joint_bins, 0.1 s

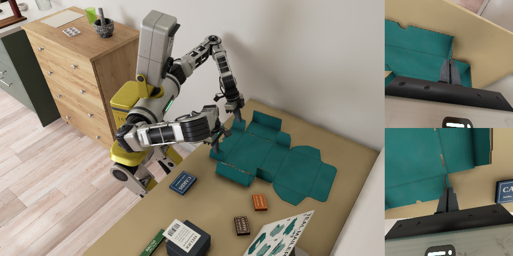R joints 118 6 -115 117 -81 64 -63, 321 10 68, 15 -4 -99, -21 -98 0, 2. L joints 112 72 -118 136 -106 69 54, 371 244 68, 32 -7 -94, 21 98 0, 2. Torso joints 307. Base. Camera 568 -917 1082, -27 69 -68, 94 33 -3

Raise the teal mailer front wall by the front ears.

121 135 131 117 142 132 109 0 128 117 131 114 146 135 120 0 128 128 128 128
